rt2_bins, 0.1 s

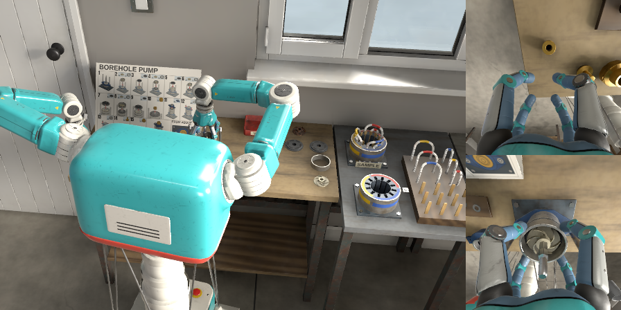R 420 -26 129, 0 1 -100, -58 -81 -1, 70, tips 0 -42 123, 42 0 123, 0 42 123, -42 0 123. L 287 418 60, -1 0 -100, 79 -62 0, 42, tips 0 28 123, 27 0 123, 0 -28 123, -27 0 123. Camera -933 -469 1247, 74 18 -65, 25 -97 2

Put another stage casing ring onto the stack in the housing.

0 127 128 140 128 128 128 104 128 127 128 130 128 128 128 130 128 126 128 128 128 128 128 128 128 128 169 128 128 128 128 128 128 128 128 128 128 128 128
